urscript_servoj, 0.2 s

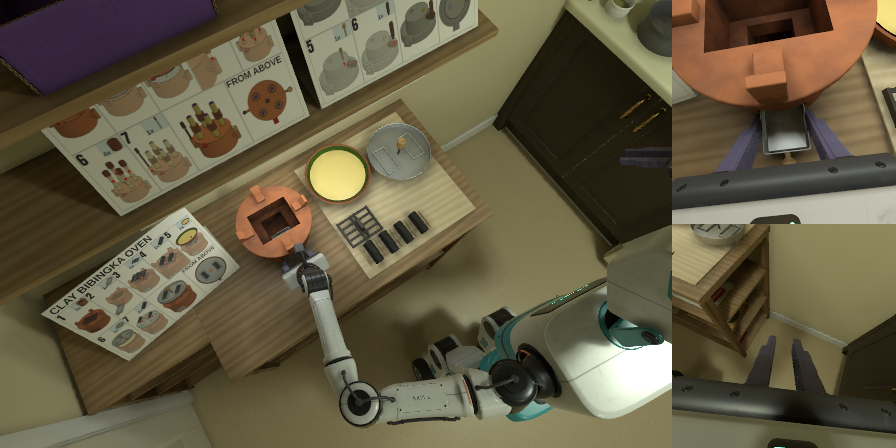R joints -14 54 55 111 -94 97 -26, 393 -494 194, 60 29 -74, 42 -91 -1, 26. L joints 70 74 -83 82 -105 46 20, 574 530 34, 53 7 -85, 12 -99 0, 67. Torso joints 384. Base. Camera 258 540 1229, 29 -14 -95, -43 -90 0
servoj([-0.2490, 0.9369, 0.9656, 1.9438, -1.6435, 1.6851, -0.4613]) # right
rq_move(203) # right
servoj([1.2181, 1.2987, -1.4567, 1.4394, -1.8308, 0.8028, 0.3554]) # left
rq_move(121) # left
set_torso([0.384])
set_base([0.000, 0.000, 0.0000])

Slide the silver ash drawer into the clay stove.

rq_move(91) # left
